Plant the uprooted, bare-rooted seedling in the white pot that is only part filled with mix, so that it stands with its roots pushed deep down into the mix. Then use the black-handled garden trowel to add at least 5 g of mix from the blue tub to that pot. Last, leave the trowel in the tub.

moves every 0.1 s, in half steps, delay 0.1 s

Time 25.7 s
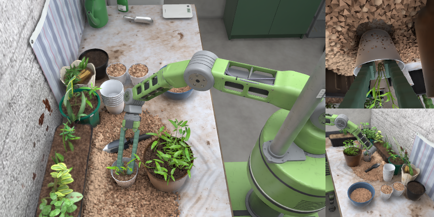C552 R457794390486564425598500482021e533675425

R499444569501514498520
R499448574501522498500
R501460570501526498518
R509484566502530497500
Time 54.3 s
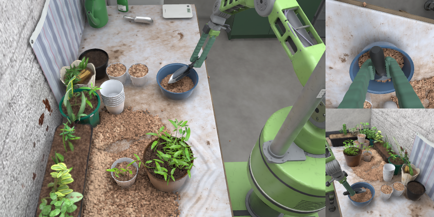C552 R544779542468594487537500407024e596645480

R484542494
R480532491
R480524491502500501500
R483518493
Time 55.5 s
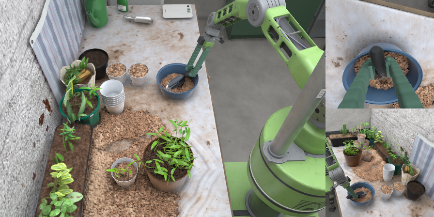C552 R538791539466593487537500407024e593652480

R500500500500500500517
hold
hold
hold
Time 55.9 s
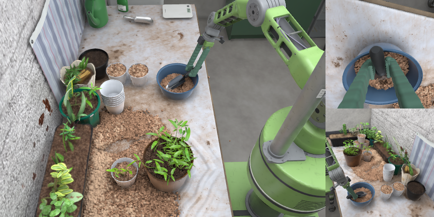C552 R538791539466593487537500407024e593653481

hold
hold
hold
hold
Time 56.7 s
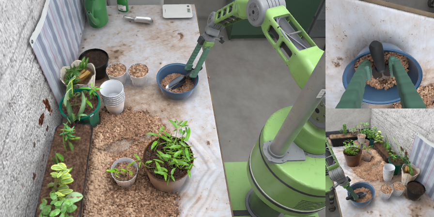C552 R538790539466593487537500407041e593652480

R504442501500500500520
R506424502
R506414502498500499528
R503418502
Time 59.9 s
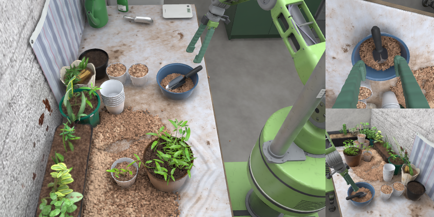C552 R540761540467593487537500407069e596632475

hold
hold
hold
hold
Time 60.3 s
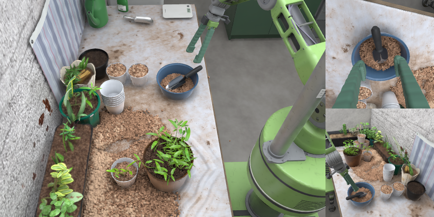C552 R540761540467593487537500407069e596632475

hold
hold
hold
hold
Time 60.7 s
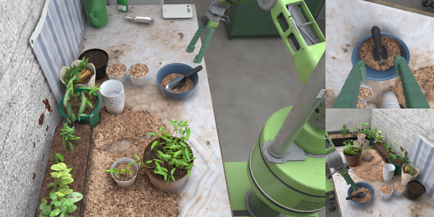C552 R540761540467593487537500407069e596632475

done
